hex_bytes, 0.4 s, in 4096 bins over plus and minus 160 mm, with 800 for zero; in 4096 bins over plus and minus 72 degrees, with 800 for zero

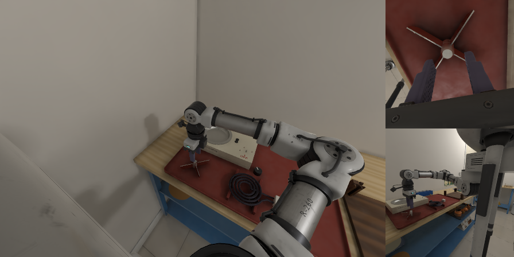R 12 480 399, 1 100 0, 51 0 86, 41. Base. Camera 566, 0 63 77, 100 0 0

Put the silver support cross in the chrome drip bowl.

7FF7E4886800800800A0D800800800
